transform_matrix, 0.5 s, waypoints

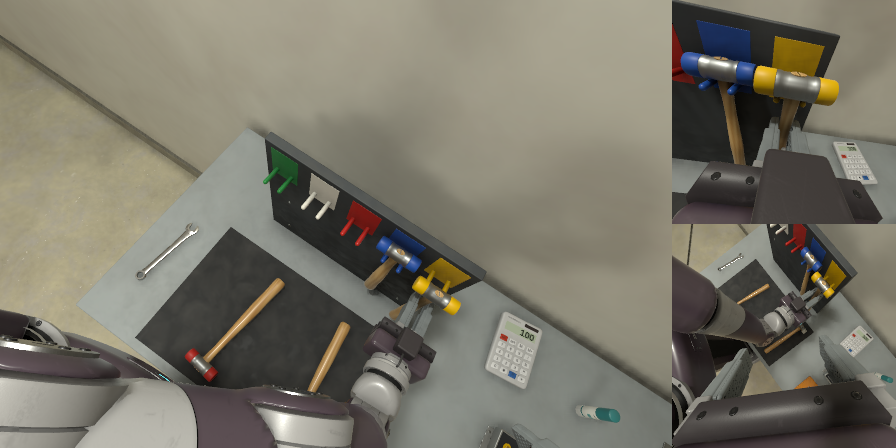R 283 -218 474, 19 39 -90, 92 -39 3, 94. L 458 -124 241, 96 8 -26, 8 -100 -1, 16. Camera 242 -17 859, 35 14 -93, 62 -78 11
right matrix: 0.342 0.920 0.193 0.283 0.833 -0.392 0.390 -0.218 0.434 0.027 -0.900 0.474; gripper: 0.094
left matrix: 0.257 0.083 0.963 0.458 0.009 -0.996 0.083 -0.124 0.966 -0.013 -0.257 0.241; gripper: 0.016

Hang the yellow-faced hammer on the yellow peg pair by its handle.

right matrix: 0.342 0.920 0.193 0.283 0.834 -0.391 0.389 -0.218 0.434 0.028 -0.901 0.474
left matrix: 0.254 0.085 0.964 0.484 0.018 -0.996 0.083 -0.121 0.967 -0.003 -0.254 0.232; gripper: 0.000
